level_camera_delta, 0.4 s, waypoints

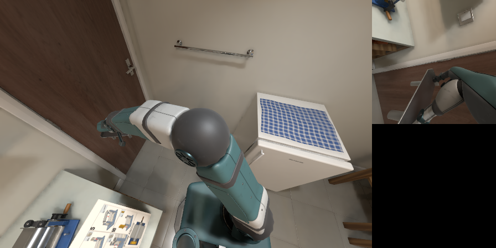R -370 530 369, -6 86 51, -100 -6 -2, 67, tips 21 -14 122, 23 101 126, 6 35 76. Base. Camera 803, 0 80 60, 100 0 0

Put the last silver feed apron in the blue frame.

R499499499500500500529t498478487i501523489m500500500 B551503580
